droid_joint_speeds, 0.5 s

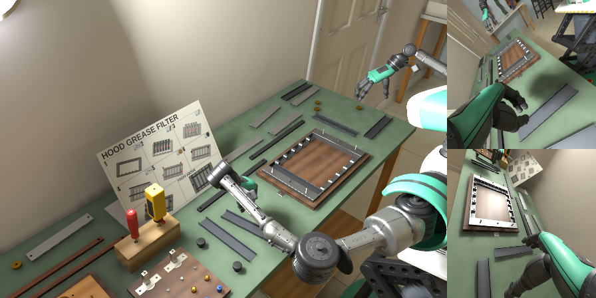R joints 85 88 -56 96 116 -79 -41, 472 -401 167, 0 0 -100, 63 78 0, 96, tips 15 -12 123, 21 106 124, 4 106 125, -13 107 122, -28 104 102. L joints 90 73 -73 83 122 -89 -77, 490 367 84, 0 1 -100, -3 100 1, 9, tips 15 -35 125, 23 -58 125, 6 -59 125, -10 -40 66, -22 -39 60. Torso joints 193. Base. Camera -43 1034 991, 54 -57 -62, -72 -69 1

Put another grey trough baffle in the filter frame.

[0.00, 0.00, 0.00, 0.00, 0.00, 0.00, 0.00, 0.00, 0.000, 0.000, 0.000, 0.000, 0.000, 0.000, 0.000, 0.000, 0.000, 0.000, 0.000, 0.000, 0.000, 0.000, 0.000, -0.13, -0.02, -0.03, -0.39, 0.00, -0.07, -0.42, 0.90, 0.000, 0.000, 0.000, 0.000, 0.000, 0.000, 0.000, 0.000, 0.000, 0.000, 0.000, 0.000, 0.000, 0.000, 0.000, 0.000, 0.000, 0.000, 0.000]
